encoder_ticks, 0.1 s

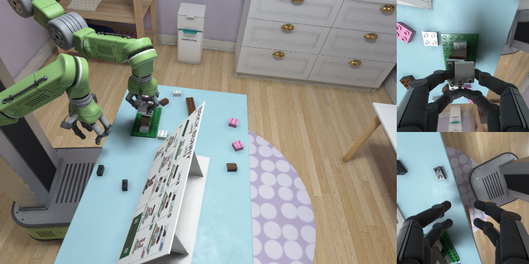R joints -10 -36 32 120 109 160 -36, 275 -159 810, 0 0 -100, -91 41 0, 38, tips 18 -27 147, 18 27 146, -18 27 147, -18 -27 147. L joints -37 5 51 47 106 153 141, 433 -32 831, -5 24 -97, -99 14 9, 24, tips 18 22 147, 18 -18 144, -18 -4 141, -18 5 142. Torso joints 672. Base. Camera 529 -750 1498, 10 65 -75, 99 -7 7
1931,1637,2415,3415,3293,3872,1638,38,18,-27,147,18,27,146,-18,27,147,-18,-27,147,1628,2106,2634,2583,3251,3793,3647,24,18,22,147,18,-18,144,-18,-4,141,-18,5,142,672,0,0,2048

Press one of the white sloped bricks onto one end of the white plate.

1931,1637,2415,3414,3293,3871,1638,39,18,-28,147,18,28,147,-18,28,147,-18,-28,147,1628,2119,2622,2572,3251,3790,3646,9,18,-3,136,18,11,131,-18,14,130,-18,-14,131,672,0,0,2048
